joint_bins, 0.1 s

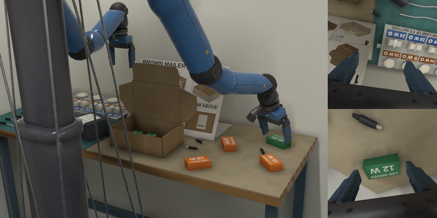R joints 18 24 52 -1 -56 4, 611 -396 47, 32 -13 -94, 37 93 0, 94. L joints 8 30 83 0 -113 -8, 597 288 257, 0 0 -100, 0 100 0, 94. Torso joints 818. Base. Camera -847 -801 670, 81 49 -33, 51 -86 -3

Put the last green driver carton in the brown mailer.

128 131 120 128 133 128 254 128 128 128 128 128 128 255 128 128 128 128
